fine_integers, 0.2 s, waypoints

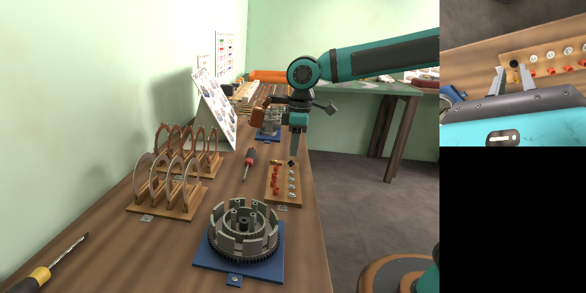R 574 1 62, 0 0 -100, -12 99 0, 30. Camera 532 744 371, 32 -86 -39, -93 -36 1
57389,92,6193,1966,-31347,-73,3001

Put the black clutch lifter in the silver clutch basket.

57678,404,4129,1966,-31347,-77,3001
